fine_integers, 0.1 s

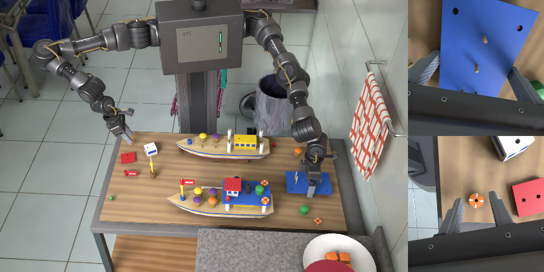R 340 -352 50, 1 39 -92, 100 -1 0, 42. L 697 321 34, 0 0 -100, 98 -22 0, 109. Base. Camera 1683 -233 1328, -71 11 -70, 16 99 -1
34033,-35209,4952,-20140,-19899,-4107,4235,69692,32094,3406,24550,19596,80,10937,0,0,0

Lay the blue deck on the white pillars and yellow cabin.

34020,-35192,4968,-20142,-19901,-4107,4235,69672,32167,3437,24585,19630,34,7251,1,0,-2
